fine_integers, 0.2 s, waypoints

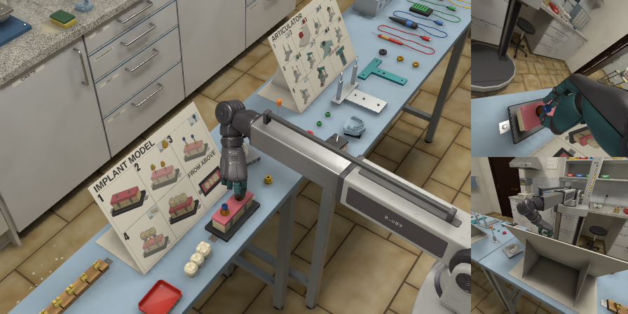R 707 -29 977, 0 0 -100, -61 79 0, 21, tips 16 30 122, 24 65 123, 5 67 123, -7 29 66, -17 31 57. Base. Camera 118 890 2227, 38 -59 -71, -84 -54 -1
70670,-2928,97740,-10180,29668,-1,2066,1575,3035,12171,2403,6536,12327,508,6667,12317,-745,2886,6605,-1706,3084,5716,0,0,0

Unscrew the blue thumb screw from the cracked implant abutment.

70677,-2953,97734,-9981,29739,-4,2429,1522,2824,12167,2357,6718,12273,604,6672,12317,-833,2986,7418,-1705,3081,6599,-19,-1,-1
